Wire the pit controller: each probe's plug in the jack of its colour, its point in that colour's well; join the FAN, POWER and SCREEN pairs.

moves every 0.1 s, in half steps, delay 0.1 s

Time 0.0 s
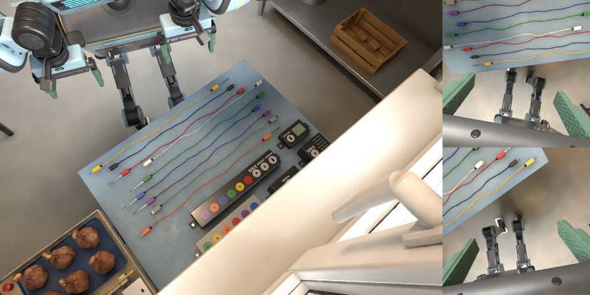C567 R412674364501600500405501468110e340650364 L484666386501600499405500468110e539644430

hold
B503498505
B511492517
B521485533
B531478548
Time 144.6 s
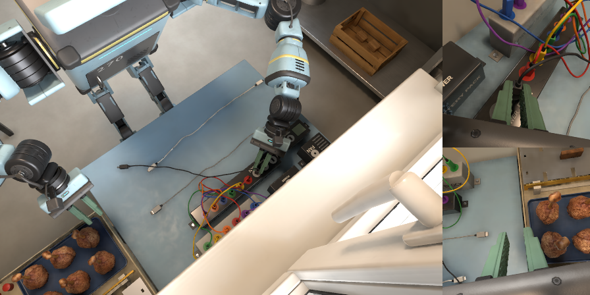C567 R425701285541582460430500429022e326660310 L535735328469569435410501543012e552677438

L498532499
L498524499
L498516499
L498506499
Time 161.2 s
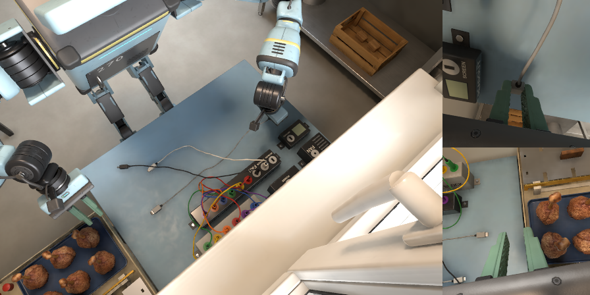C567 R425701285541582460430500429022e326660310 L551734377514598511436500577016e554657446

L485452449452500559500
L486456442452498559500
L487458437452498559500
L489460434450500557500e502544507
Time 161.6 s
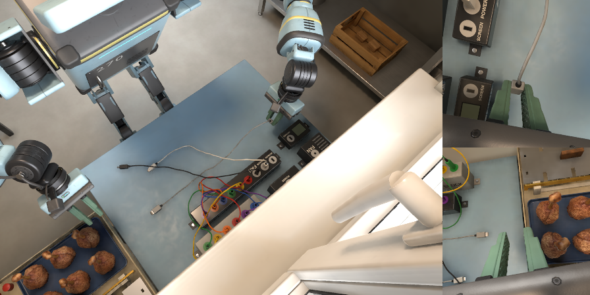C567 R425701285541582460430500429022e326659310 L548724365470592475436500577016e555665456

L498474423459498547500
L508492408477498528500
L511514411490500512500
L510538431
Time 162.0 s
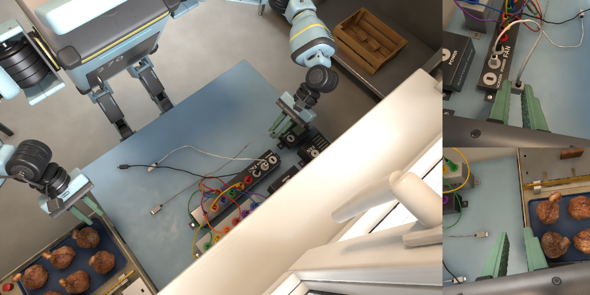C567 R426701285541582460430500429022e326660310 L548720348446571455436500576016e554673444

L507550459
L504550483e490518471
L502536494
L501518498
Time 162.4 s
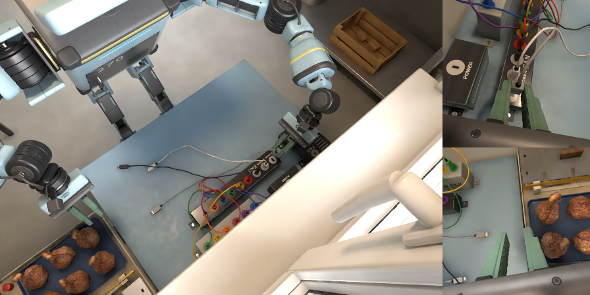C567 R426701285541582460430500429022e326659310 L550730340446570454435500576016e552677436

hold
hold
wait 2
L500508500
L500514500
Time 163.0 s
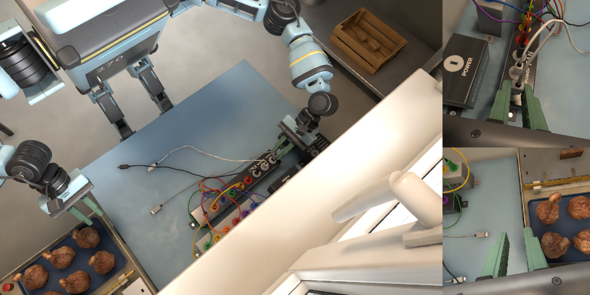C567 R425701285541582460430500429022e326660310 L550731340446571454435500576016e552678436

L500516500
L500514500
L500518500
L500524500
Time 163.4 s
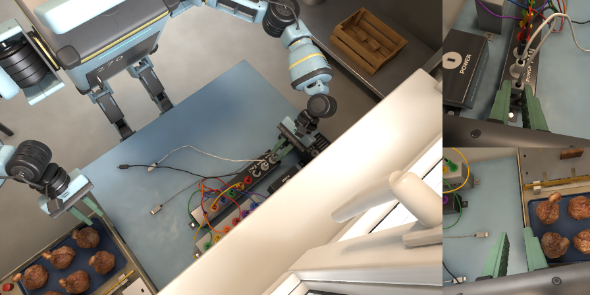C567 R425701285541582460430500429022e326659310 L549734339446570454435500576016e551680435

L500532500
L500538500
L499532502
L499530502
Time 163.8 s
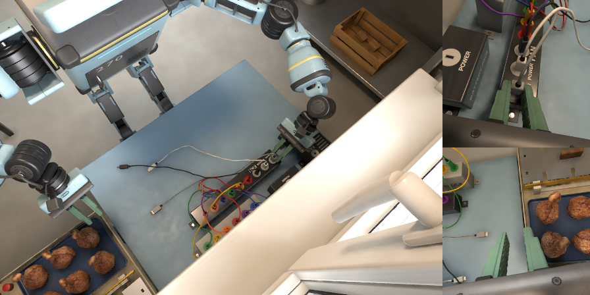C567 R425701285541582460430500429022e326659310 L550735339445569453435500576016e551682435

L499522502
L499514502
L499506502
L499498502
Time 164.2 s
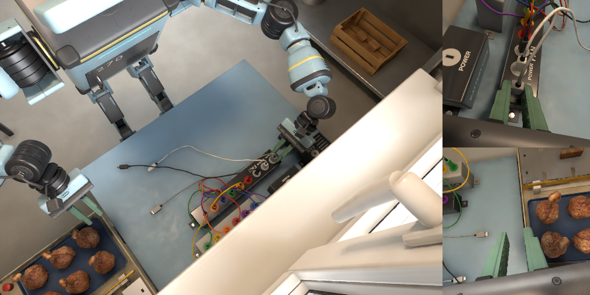C567 R425701285541582460430500429022e326660310 L550736339446570454435500576016e551681435

L499496502
hold
hold
L499496502500500500510
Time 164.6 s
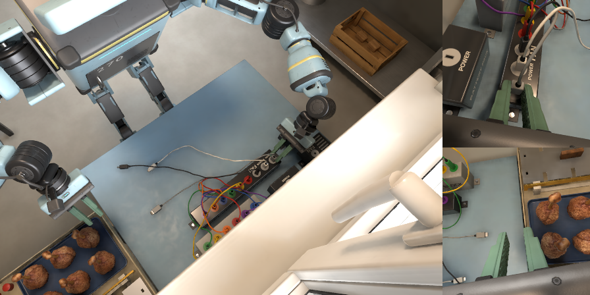C567 R426701284541582460430500429022e326660310 L550735339446571454435500576016e551681435

hold
hold
hold
hold
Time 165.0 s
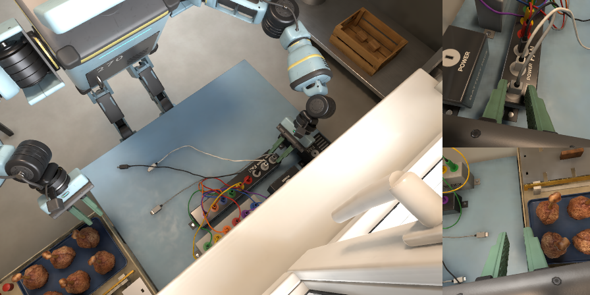C567 R426701285541582460430500429022e326660310 L549735340446571454435500576026e551681436

hold
R504510517505494512500 L512484510e505486507
R509522536510486526500 L522468521e509476518
R514532553514480540500 L519462534502490501500
R515538567519476549500 L504462539504480501500
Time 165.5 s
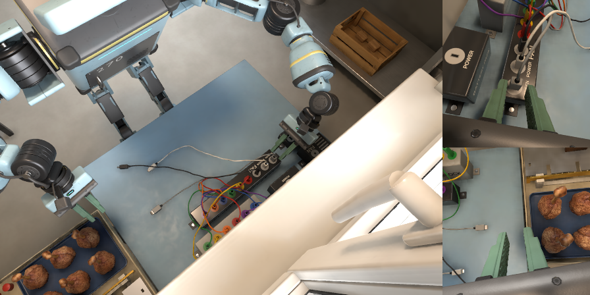C567 R427704290532588466435495424022e334655305 L552730342447571454435500576026e553677441

R514538568521474551500 L489468542506466499500
R513536563519476546500e601460469 L472476544506458499500
R511534559519478544500 L465478546506454499500
R511530556517478542500 L469476547506452499500e499452580
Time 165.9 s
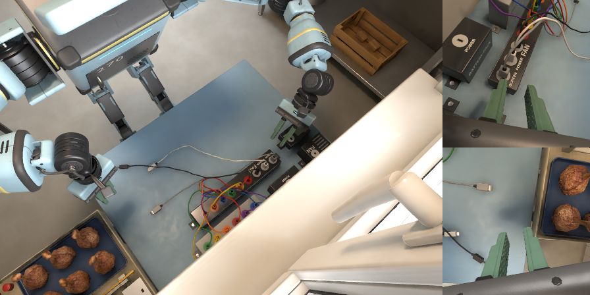C567 R430712304502599483455486412022e357647298 L549724352461573444417498555026e555669461

R511530556517478542500 L473476548507452501500e494448573
R511528556517478542500 L479472550507452501500
R511528559517478545500 L491470555509450502500
R513530560519476546500 L502468561509448502497
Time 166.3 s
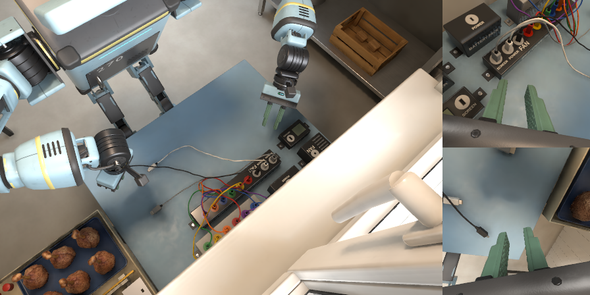C567 R432719316471596493475486404022e381646297 L544718363484576437402497521026e553660476

R512532561521474551500 L515460570508442499500
R510536563521472556500 L528454580508434499500
R508544553518476548500 L533452579510434500500
R504552539511484530500e576548524 L533458574510440500500
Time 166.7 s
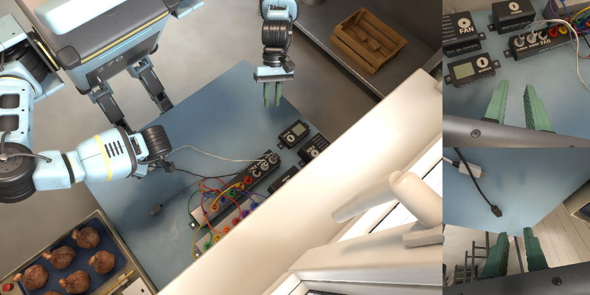C567 R435728331434575497501497400022e408656301 L549707381516580442405498470023e549660490

R498554524506492515500e544538516 L526464560508452499500
R494550511503496505500 L517474545506464499500
R495534503 L510486526504478501500
L505494509
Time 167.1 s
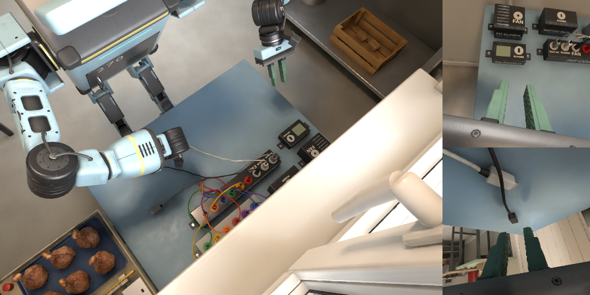C567 R434737334429570497505500400022e414663303 L553701391531581451416499446023e547660495

R501502498
hold
R500500500
R492508501
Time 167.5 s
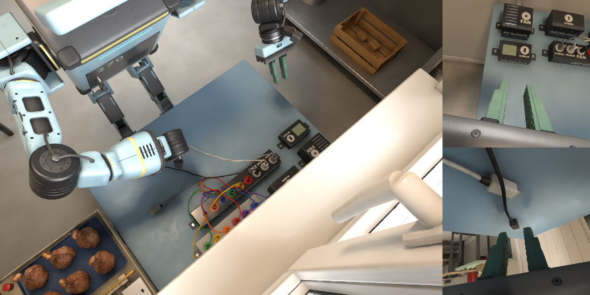C567 R434738334429571497505500400022e414663303 L553701392532582452417500444023e547660495

R479518501
R470526501500498500500
R467530502
R470528502
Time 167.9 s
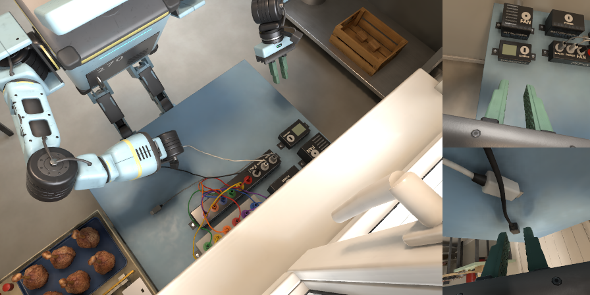C567 R428743334429571496506500400022e411666302 L553701391532582452417500444023e547660495

R479522501
R489514501
R496508499
hold
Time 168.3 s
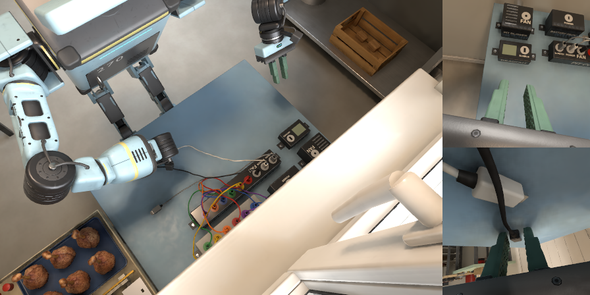C567 R426746334429571496506500400022e410667301 L553701392532582452417500444023e547660495

hold
L498500499
hold
hold
R496508499500500500478
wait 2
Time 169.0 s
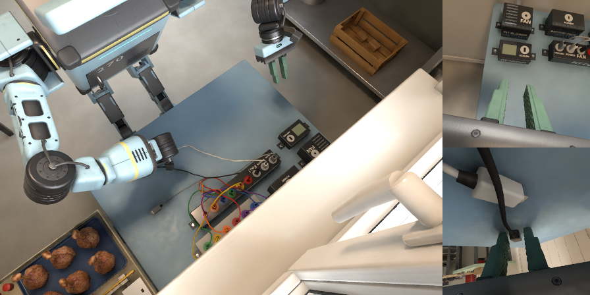C567 R426746334429570496506500400014e410668301 L553701392532582452417500444023e547660495

hold
R496504499501498498500
R496486499501494498500
R498464493500488500500e502468501
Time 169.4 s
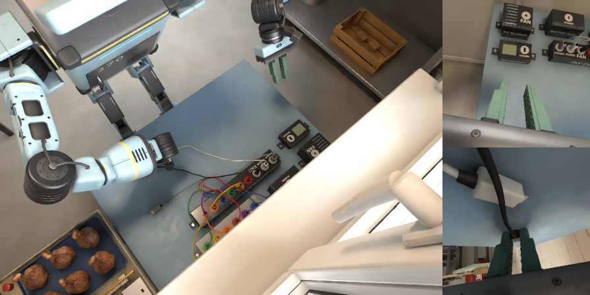C567 R426746334429571495507500400012e409667301 L553701392532582452417500444023e547660495

R502440478500480500500 Le499494502
R506436461500472500500
R510460428500468500500
R513488402499470502500
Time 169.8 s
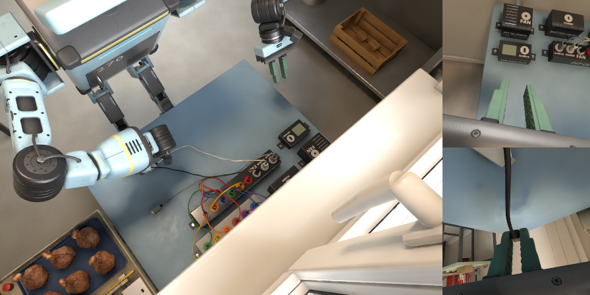C567 R426734328432571483524500403012e407657301 L553701392532582452417500444023e547659495

R513502399499472502500
R511510414500476500500
R510524441498484499500
R505538465498490499500
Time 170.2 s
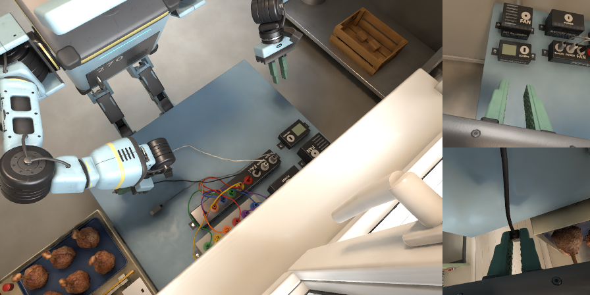C567 R429735308436571471541500409012e404657299 L553701392532582452417500444023e547659495

R503546484
R501544496e513522503
R499538502
R502526501
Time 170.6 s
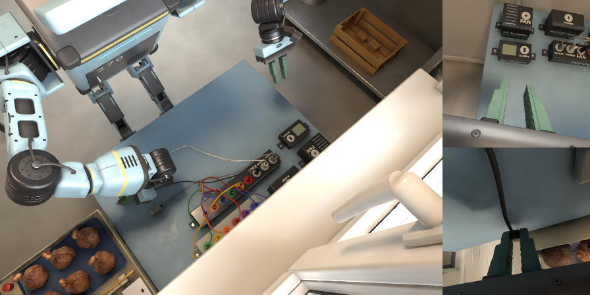C567 R429745305437571469544500410012e406662300 L553701392532582452417500444023e547659495

hold
R500508500
hold
hold
R500508500501500498511
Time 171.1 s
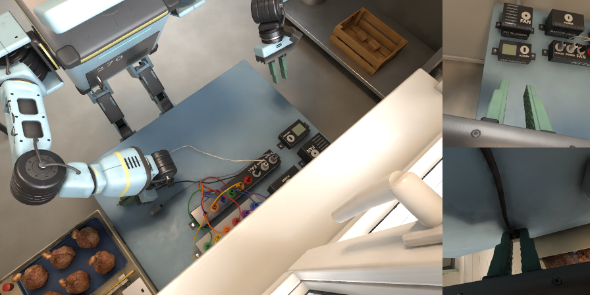C567 R429746305436570468544500410012e406663300 L553701392532582452417500444023e547659495

hold
hold
hold
R499504507
R508486509 L500500500
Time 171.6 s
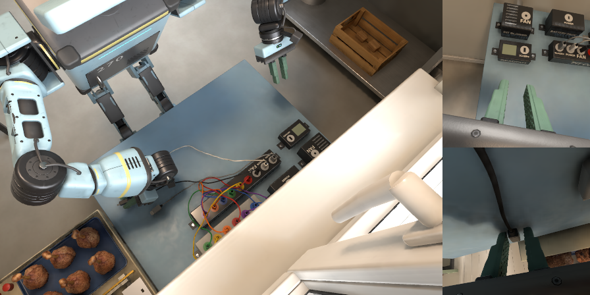C567 R430746304436570468545499410022e406663300 L553701392532582452417500444023e547659495

R517464514
R522446511
R522442508500502497500
R514448501499510486500
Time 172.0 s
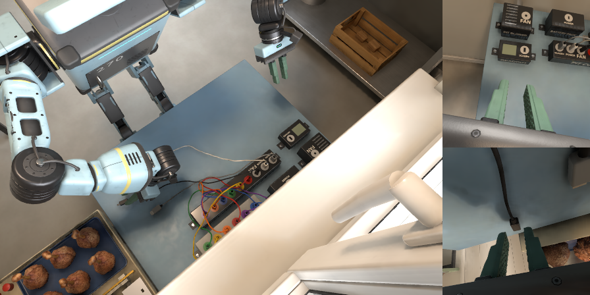C567 R434736307437571469544499410023e407658301 L553701392532582452417500444023e547659495

R504458493496520473500e450460488 Le500502500
R494464482493530458500e419458482
R489462475491538448500
R486462473492540444500
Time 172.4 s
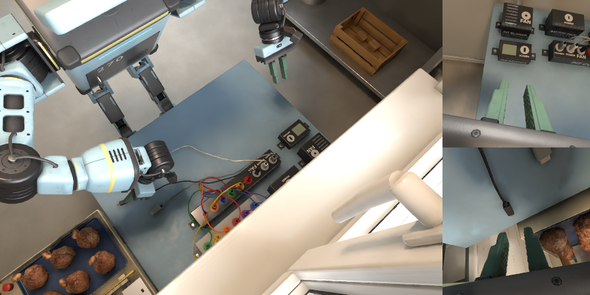C567 R434728304451584475526487404023e390650297 L553701392532582452417500444023e547659495

R486462470490540443500
R487460469490540443500
R487458469490540443500
R487456469492540444500
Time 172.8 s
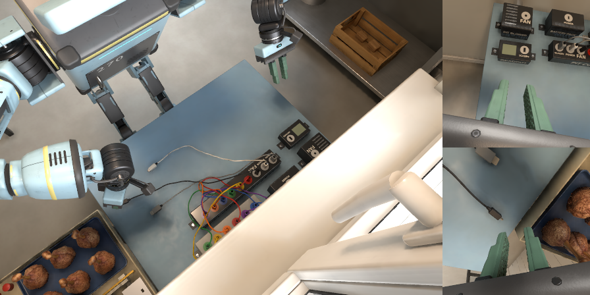C567 R431719298485597479488477403023e362649297 L553701392532582452417500444023e547659495

R488454467492540444500
R488456464490540443500
R487456466490538443500
R487458469492534450500
